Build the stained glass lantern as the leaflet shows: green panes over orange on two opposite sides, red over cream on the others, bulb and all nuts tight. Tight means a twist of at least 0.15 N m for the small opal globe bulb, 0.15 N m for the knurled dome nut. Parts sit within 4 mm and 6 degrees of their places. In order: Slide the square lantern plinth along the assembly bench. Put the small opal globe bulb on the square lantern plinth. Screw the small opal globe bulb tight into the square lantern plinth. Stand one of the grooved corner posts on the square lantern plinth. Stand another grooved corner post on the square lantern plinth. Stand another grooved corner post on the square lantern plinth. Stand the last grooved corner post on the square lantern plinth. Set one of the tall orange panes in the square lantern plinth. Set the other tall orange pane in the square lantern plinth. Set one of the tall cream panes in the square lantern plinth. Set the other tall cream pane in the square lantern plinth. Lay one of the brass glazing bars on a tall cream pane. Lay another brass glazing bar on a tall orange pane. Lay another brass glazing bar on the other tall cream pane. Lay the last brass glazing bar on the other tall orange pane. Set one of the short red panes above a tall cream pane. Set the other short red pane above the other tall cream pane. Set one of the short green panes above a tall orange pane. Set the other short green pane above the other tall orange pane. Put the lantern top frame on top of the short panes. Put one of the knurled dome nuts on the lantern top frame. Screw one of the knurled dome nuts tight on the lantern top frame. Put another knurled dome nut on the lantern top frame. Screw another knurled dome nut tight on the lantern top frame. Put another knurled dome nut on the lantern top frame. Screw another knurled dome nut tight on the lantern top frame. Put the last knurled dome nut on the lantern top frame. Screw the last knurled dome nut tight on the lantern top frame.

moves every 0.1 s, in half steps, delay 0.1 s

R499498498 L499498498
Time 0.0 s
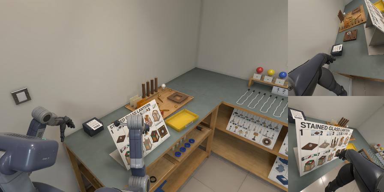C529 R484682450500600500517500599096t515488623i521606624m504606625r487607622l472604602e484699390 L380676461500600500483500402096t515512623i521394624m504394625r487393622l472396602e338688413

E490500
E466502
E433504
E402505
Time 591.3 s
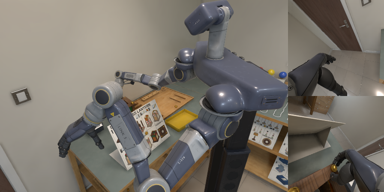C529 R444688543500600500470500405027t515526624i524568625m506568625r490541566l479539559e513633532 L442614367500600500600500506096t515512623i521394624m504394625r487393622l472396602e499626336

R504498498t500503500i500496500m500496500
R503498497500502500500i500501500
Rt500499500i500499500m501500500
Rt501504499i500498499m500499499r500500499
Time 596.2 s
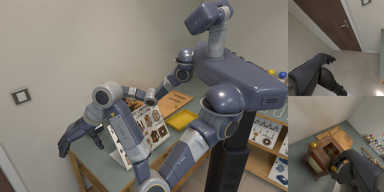C529 R445688542500600500558500581019t515529624i524564625m506563625r490543556l478542551e505648506 L443614367500600500600500506096t515512623i521394624m504394625r487393622l472396602e499626336

R501500501500466500500t500497500i500503500m500503500
R503500500500444500500t500497500i500504500m500504500
R503498500500422500500i500503500m500503500
R503500500500410500500t500499500m500503500r500499502l500499501
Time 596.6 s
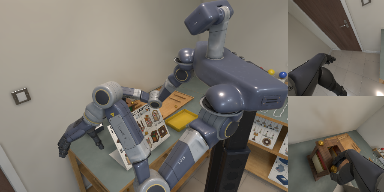C529 R445688543501600500528500596026t515525624i524567625m506566625r490543556l478542551e512653507 L442614367500600500600500506096t515512623i521394624m504394625r487393622l472396602e499626336

R501500499499404501500r500500504l501497503e579534504
R503500497499402501500r500499504l501498505
R503498497501400501500i500501500r500497504
R501500499501398501500r500498504e557514504
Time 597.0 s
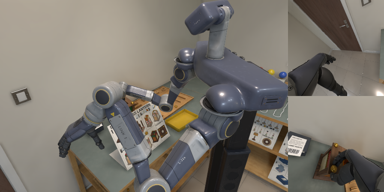C529 R445688543501600499465501594028t515525624i524567625m506568625r490542560l479539554e529661507 L443614367500600500600500506096t515512623i521394624m504394625r487393622l472396602e499626336

R500500500500400500500r500498504l500501503
R503500500499402501500r500500502
R503498500499406501500r500500502l500500502
R501498501499410501500l500500501
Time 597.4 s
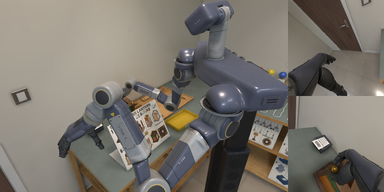C529 R445688542500600500406500535028t515525624i524568625m506568625r490540564l478540558e539662510 L443614367500600500600500506096t515512623i521394624m504394625r487393622l472396602e499626336

R501500501499416501500r500500502l500500501
R503500500497426500500l501500501
R503498500499440499500t500504500i500496500m500495500l501499501
R501498499500458500500t500505500i500495500
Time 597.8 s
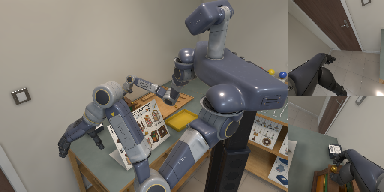C529 R445688543500600500403500476028t515525624i524568625m506568625r490540566l479540559e537657519 L443614367500600500600500506096t515512623i521394624m504394625r487393622l472396602e499626336

R503496497499476501500i500495500m500495500
R504498498t500499500i500495500m500495500
R503498500500506500500t500504499i500498499m500498499e503498503
R501498499500520500500t501513496i499495498m500495497r500501498l500501498e510506496
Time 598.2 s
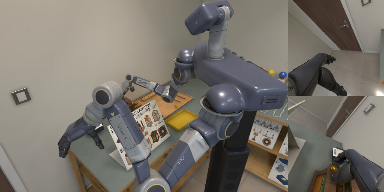C529 R445688543499600500407499462021t515527624i524563626m506562626r490540566l479539560e535654523 L443614367500600500600500506096t515512623i521394624m504394625r487393622l472396602e499626336

R503500500500532500500t502522493i498492497m499492496r500500497l500500497
R504498498500548500500t503523493i498491497m499491496r500500497l501500497
R501498499500562500500i499490497m499490496r500500497l501500497
R501498499500570500500r500500497
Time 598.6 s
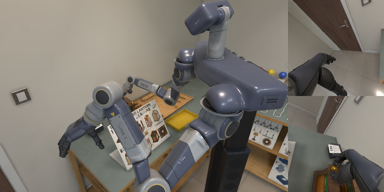C529 R445688543500600500400500491017t514531624i523563625m506562625r490540563l479539557e538657519 L443614367500600500600500506096t515512623i521394624m504394625r487393622l472396602e499626336

R501498499500574500500r500500497l500500498
R501498499500576500500t503520493r500500497l500500498
R501498499501576499500
R501498499501570499500i497489496r500501497l500501498
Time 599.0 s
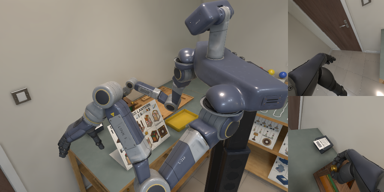C529 R445688543500600499411500546016t514531624i525563625m505561625r490540560l479540554e539662510 L443614367500600500600500506096t515512623i521394624m504394625r487393622l472396602e499626336

R500498500500560500500e479498496
R500498500500544500500
R501498501501526499500r500501499l500501499
R503498500501512499500
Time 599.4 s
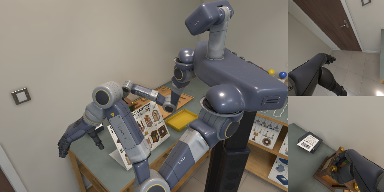C529 R445688542500600500436500577016t514531624i524562625m505561625r490540557l479540552e536663508 L443614367500600500600500506096t515512623i521394624m504394625r487393622l472396602e499626336

hold
Rt504521493r499501499l500501499
hold
hold
Rt505521493r500502499
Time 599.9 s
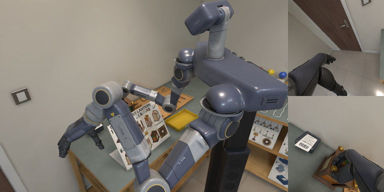C529 R445688542500600500438500579016t514531624i524562625m505561625r490542556l478542551e535663507 L443614367500600500600500506096t515512623i521394624m504394625r487393622l472396602e499626336

R501498501
hold
R501498501
hold
hold
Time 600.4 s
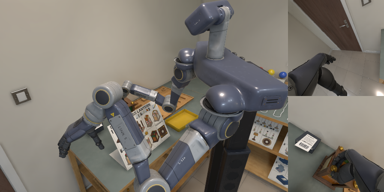C529 R445688543500600500438500579016t515530624i524562625m505561625r490543556l478542551e535662508 L443614367500600500600500506096t515512623i521394624m504394625r487393622l472396602e499626336

R501498501500516500500
R501498501501532501500
R501498501501540501500
R501498501500540500500
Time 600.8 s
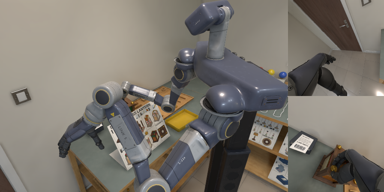C529 R445688543500600500451500587016t514530624i524562625m505561624r490543556l478542551e533662507 L443614367500600500600500506096t515512623i521394624m504394625r487393622l472396602e499626336

R501498501500526500500
hold
hold
R501498501500516500500
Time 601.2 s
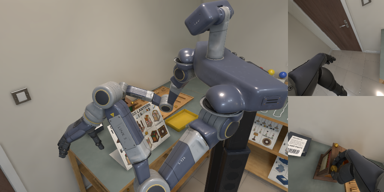C529 R445688542500600500464500593016t514530624i524562625m505561625r490543556l478542551e529661507 L443614367500600500600500506096t515512623i521394624m504394625r487393622l472396602e499626336

R501498501500532500500
R503498503500540500500
R503498503500540500500
R503496503500526500500
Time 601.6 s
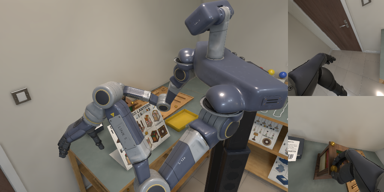C529 R445688542500600500486500599016t513530624i524562625m505561625r490543556l478542551e525660507 L443614367500600500600500506096t515512623i521394624m504394625r487393622l472396602e499626336

hold
hold
R503498503501514501500t508522493m501492497
R503498503503526500500e476486508
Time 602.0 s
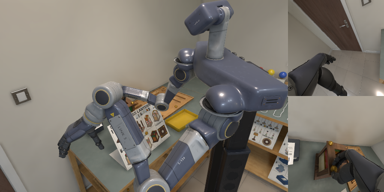C529 R445688543500600500495500600016t512530624i524562625m505561625r490543556l478542551e522659507 L443614367500600500600500506096t515512623i521394624m504394625r487393622l472396602e499626336

R504498501501530499500
R503498503500530500500
R503498503500520500500
hold
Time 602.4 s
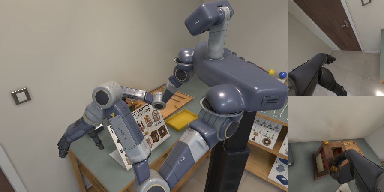C529 R445688543500600500515500599016t512530624i524561624m507562625r490543556l478542551e518656508 L442614367500600500600500506096t515512623i521394624m504394625r487393622l472396602e499626336

Rt510523492m499491496
hold
R504498501500504500500
R504498501500512500500
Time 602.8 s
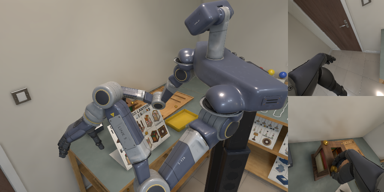C529 R445688543500600500516500599016t512530624i524561624m506561625r490543556l478542551e517656508 L443614367500600500600500506096t515512623i521394624m504394625r487393622l472396602e499626336

R503498503500520500500t511523492
R503498503500524500500
R504498501500526500500
R504498501500518500500
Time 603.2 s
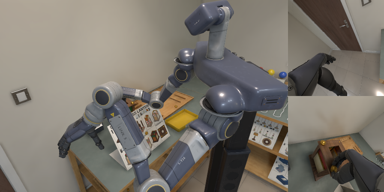C529 R445688543500600500530500595016t512530624i524561624m506561625r490543556l478542551e514654507 L443614367500600500600500506096t515512623i521394624m504394625r487393622l472396602e499626336

hold
hold
R503498503500514500500t512523492
R503498503500526500500
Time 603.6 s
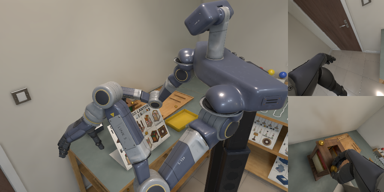C529 R445688542500600500536500593016t512530624i524561624m506561625r490543556l478542551e512653507 L443614367500600500600500506096t515512623i521394624m504394625r487393622l472396602e499626336

R504498501500530500500
R503498503500530500500
R500498503500520500500t513523491i497489496m500494497
hold
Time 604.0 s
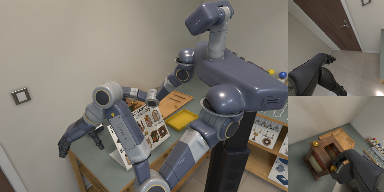C529 R445688542500600500554500584015t512530624i524562625m506559624r490543556l478542551e507650506 L443614367500600500600500506096t515512623i521394624m504394625r487393622l472396602e499626336

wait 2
Rt507512497i499494498m500497499
R502496504t499500500i501500500m499500500
Rt500499500i500501500m500502500
Rt501498500i500503500m500503500
Rt502497500i500504500m500504500
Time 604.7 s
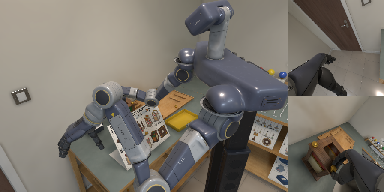C529 R445688543500600500555500583019t511528624i524563625m506561624r490543556l478542551e506649506 L443614367500600500600500506096t515512623i521394624m504394625r487393622l472396602e499626336

R503496500t502495500i500507500m500508500r500499502l500499501
R503480500t503495500i500505501m500508501r500496504l501497503
R504466501t502498500i500502501m501505501r500498506l501498505
R510464512t502500500r500499503l500499503
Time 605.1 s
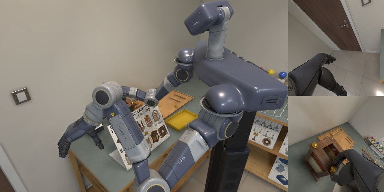C529 R445686543500600500556500583031t513523624i523570625m506568624r490542557l478541552e506649507 L443614367500600500600500506096t515512623i521394624m504394625r487393622l472396602e499626336

R518470528t501501500r500500502l500501504
R531482549r500501504l500500503
R547494570l500500503
R563508585500502500500r500500503e542508534
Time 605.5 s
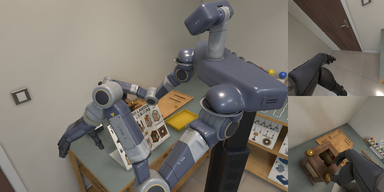C529 R448680549500600500555500583032t515523624i523570626m507570625r490541562l478540557e507648510 L443614367500600500600500506096t515512623i521394624m504394625r487393622l472396602e499626336

R573516592
R581520591r500499501l501500501
R586524587
R588528581
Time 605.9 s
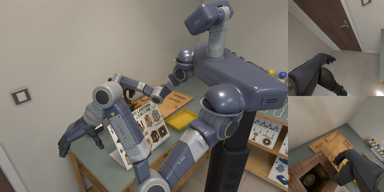C529 R463683569500600499556500583032t515523624i523570626m507570625r490541565l478540559e518651517 L443614367500600500600500506096t515512623i521394624m504394625r487393622l472396602e499626336

R591528576r500500501l500499501
R595530571
R599532567
R603534560503502500500e552514500
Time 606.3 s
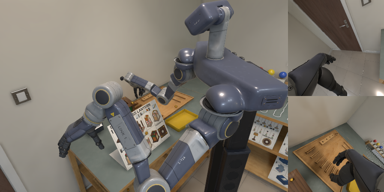C529 R482690587500600499556501583032t515523624i523570626m507570625r490540566l478539560e529655519 L443614367500600500600500506096t515512623i521394624m504394625r487393622l472396602e499626336

R605534555e551512499
R607536550e547512495
R610538544
R613538538
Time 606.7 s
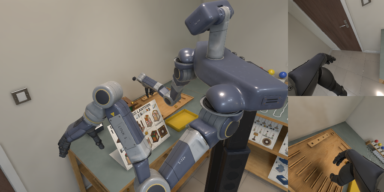C529 R505698601500600500557500582032t515523624i523570626m507570625r490540566l478539560e541658518 L443614367500600500600500506096t515512623i521394624m504394625r487393622l472396602e499626336

R613538533
R614540528
R615542521
R615544516
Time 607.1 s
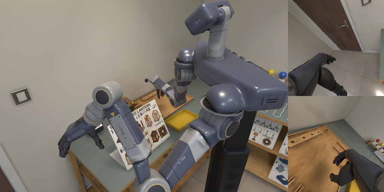C529 R530707609500600500557500582032t515523624i523570626m507570625r490540566l478539560e549660516 L443614367500600500600500506096t515512623i521394624m504394625r487393622l472396602e499626336

R611546511500502500500e505508486
R599544506e490506488
R581540499e491504492
R557534499e494502494
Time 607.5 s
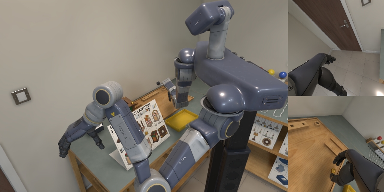C529 R554717613500600499557501582032t515523624i523570626m507570625r490540566l478539560e551662513 L443614367500600500600500506096t515512623i521394624m504394625r487393622l472396602e499626336

R532528498e499500499
R516514498
hold
hold
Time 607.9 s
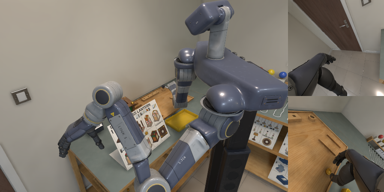C529 R562723613500600500557500582032t515523624i523570626m507570625r490540566l478539560e551662513 L443614367500600500600500506096t515512623i521394624m504394625r487393622l472396602e499626336

R501498499
hold
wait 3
R501514496
R501530496501500501500
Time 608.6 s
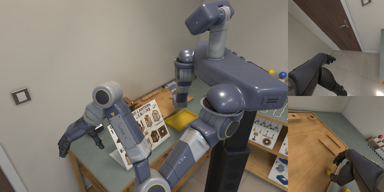C529 R562724613500600500557500582032t515523624i523570626m507570625r490540566l478539560e551662513 L443614367500600500600500506096t515512623i521394624m504394625r487393622l472396602e499626336

R501538496
R500540497t500504500i500495499m500496500
R501534499i500494499m500495500
R501522499t500504500i500494500m500495500
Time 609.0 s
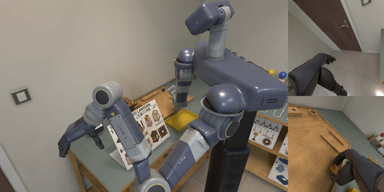C529 R562733612500600500557500582028t515525624i523567625m507568625r490540566l478539560e551661514 L443614367500600500600500506096t515512623i521394624m504394625r487393622l472396602e499626336

R501510499t500504500i500496500m500495500
Rt500504500
hold
Rr500500499l501500499
